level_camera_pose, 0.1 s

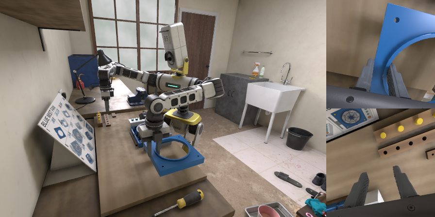R -343 364 917, 0 100 0, -29 0 96, 46. L -26 396 521, -1 100 0, 91 1 41, 25. Base. Camera 514, 1 36 93, 100 -3 0
R414591479500600500471500596046 L494599380499600500591501541025 B500500500

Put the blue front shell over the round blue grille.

L493592384500600500591500541011
